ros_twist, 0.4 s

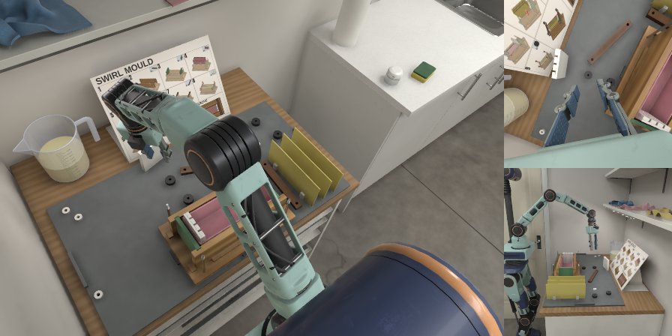R 631 4 196, 10 -21 -97, -78 -63 5, 42. Base. Camera -1 222 1052, 42 -39 -82, -60 -80 8

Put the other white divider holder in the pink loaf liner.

twist: {linear: {x: 0.201, y: -0.016, z: -0.020}, angular: {x: -0.15, y: -0.18, z: -0.81}}
gripper: {position: 0.042}
cmd_vel: {linear: {x: 0.000, y: 0.000}, angular: {z: 0.000}}
